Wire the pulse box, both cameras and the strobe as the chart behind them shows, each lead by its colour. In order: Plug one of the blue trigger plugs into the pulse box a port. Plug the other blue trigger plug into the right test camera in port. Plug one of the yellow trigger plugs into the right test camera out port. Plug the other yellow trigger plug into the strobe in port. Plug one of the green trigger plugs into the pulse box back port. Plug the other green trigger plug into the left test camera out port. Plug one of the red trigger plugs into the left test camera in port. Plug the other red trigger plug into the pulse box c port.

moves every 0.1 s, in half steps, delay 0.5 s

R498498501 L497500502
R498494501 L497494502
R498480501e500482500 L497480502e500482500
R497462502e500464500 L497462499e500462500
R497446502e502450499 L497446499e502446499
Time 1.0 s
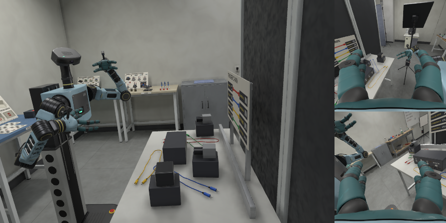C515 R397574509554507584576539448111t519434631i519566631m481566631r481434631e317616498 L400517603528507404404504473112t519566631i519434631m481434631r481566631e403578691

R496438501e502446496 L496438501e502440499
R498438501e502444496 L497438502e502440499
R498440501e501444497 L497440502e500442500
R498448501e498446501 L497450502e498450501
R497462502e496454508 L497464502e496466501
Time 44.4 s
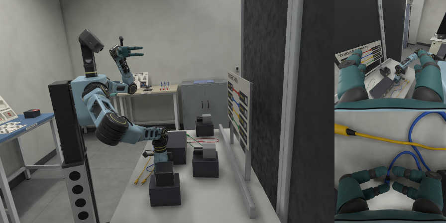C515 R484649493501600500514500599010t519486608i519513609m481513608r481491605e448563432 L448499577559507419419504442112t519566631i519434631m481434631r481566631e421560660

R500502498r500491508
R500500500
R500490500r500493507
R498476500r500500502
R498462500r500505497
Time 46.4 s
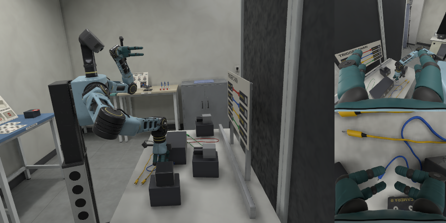C515 R484635492500600500525500597016t519484609i519516609m481516609r481484609e447557430 L448499577558507419419504442112t519566631i519434631m481434631r481566631e421560660

R501540496500518500500
R498526500
R498514500
hold
hold
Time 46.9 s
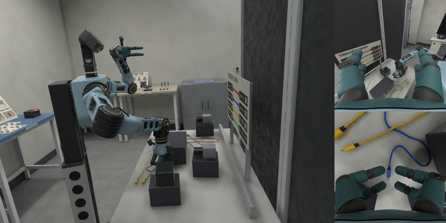C515 R486637489499600500565500576016t519484609i519516609m481516609r481484609e446555429 L448499577558507419419504442112t519566631i519434631m481434631r481566631e421560660

hold
R498514498500500498500
R499530496
R499538496
R498536498
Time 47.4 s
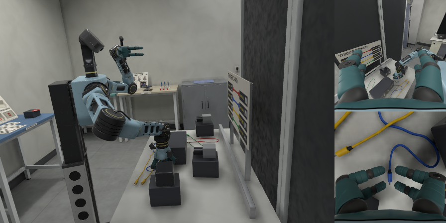C515 R486642489499600500569500573016t519484609i519516609m481516609r481484609e447558430 L448499577559507419419504442112t519566631i519434631m481434631r481566631e421560660

R498528500
R498520500
R498510500
hold
hold
hold
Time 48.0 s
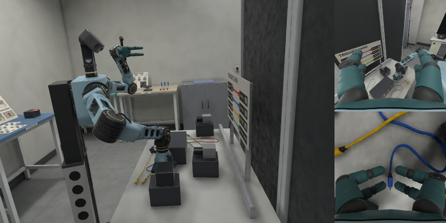C515 R486647488500600500569500573016t519484609i519516609m481516609r481484609e447560431 L448499577559507419419504442112t519566631i519434631m481434631r481566631e421560660

Rt500505500i500495500m500495500r500505500
hold
Rt500505500i500495500m500495500r500505500
Rt500505500i500495500m500495500r500505500
Rt500505500i500495500m500500499r500500499
Rt500505500i500495500m500501499
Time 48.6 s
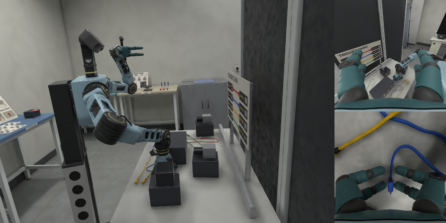C515 R486650488500600500569500573016t519484609i519516609m481516609r481484609e447562431 L448499577559507419419504442112t519566631i519434631m481434631r481566631e421560660

Rt500505500i500495500
Rt500505500i500494500
Rt500501499i500498499m500499500r500501500
Rt500505495i500491493m500492495r500508495
Rt500510491i500485487m500485490r500515490
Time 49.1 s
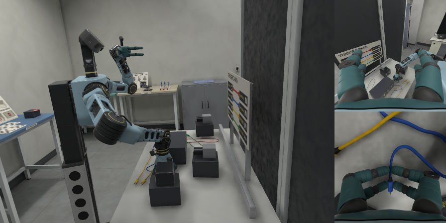C515 R486650488500600500569500573001t519492609i519509609m481512610r481488610e447562431 L448499577559507419419504442112t519566631i519434631m481434631r481566631e421560660

Rt500513489i500482483m500483486r500517486
Rt500511491i500484486m500485489r500515489
Rt500508493i500487489m500489492r500511492
Rt500508493
Rt500509493i500486488m500488491r500512491
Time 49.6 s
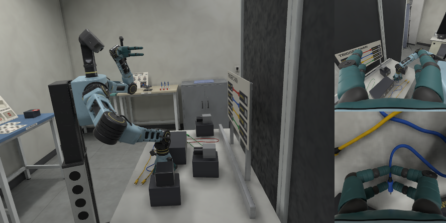C515 R486650488500600500569500573000t519493610i519507610m481511608r481489608e447562431 L448499577559507419419504442112t519566631i519434631m481434631r481566631e421560660

Rt500509492
Ri500485487m500487490r500513490
Rt500510491r500514489
Ri500485486m500486489
Ri500484485r500514488
Rm500485488r500515488
Rt500510491
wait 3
R498494500
R498486500
R500468502
R503448507500502498500
R511426518500502488500
R521412530498498475500
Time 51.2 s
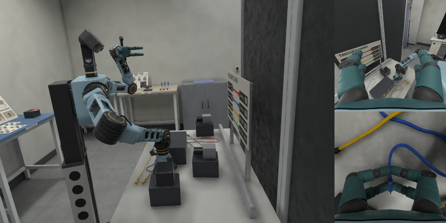C515 R486650488500600500569500573000t519495608i519506609m481509607r481491607e447562431 L448499577559507419419504442112t519566631i519434631m481434631r481566631e421560660

R533418544498484457500
R541436554499468447500
R545468557512452453500
R545496555530442469500
R539518546547438488500
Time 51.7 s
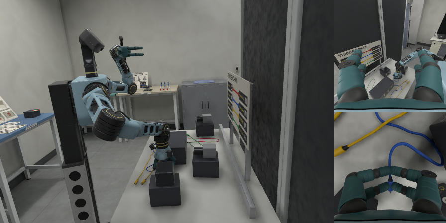C515 R488640490504600500569497572000t519495608i519506609m481509608r481491608e447558430 L448499577558507419419504442112t519566631i519434631m481434631r481566631e421560660

R532528534559440500500r500515487
R533530522564448507500t500511491m500488490r500512489
R536530513559458509500i500483485m500490492r500511491
R538526505546468506500
R532520502532476502500
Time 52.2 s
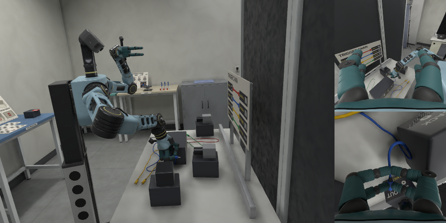C515 R497631501531594515542472586000t519495608i519506609m481509608r481491608e446556429 L448499577558507419419504442112t519566631i519434631m481434631r481566631e421560660

R520512502518484499500
hold
hold
hold
R498498500500502500500
